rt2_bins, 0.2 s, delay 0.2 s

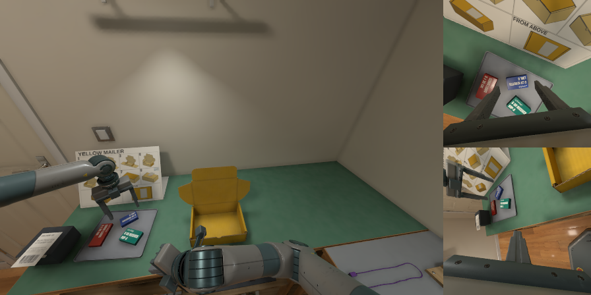R 350 206 121, 25 67 -69, -25 -65 -72, 0. L 592 441 79, 0 0 -100, 60 -80 0, 96. Base. Camera 145 1 685, 86 -2 -52, -2 -100 0

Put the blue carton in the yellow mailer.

0 128 128 128 128 128 128 255 127 127 108 128 128 130 64 128 128 128
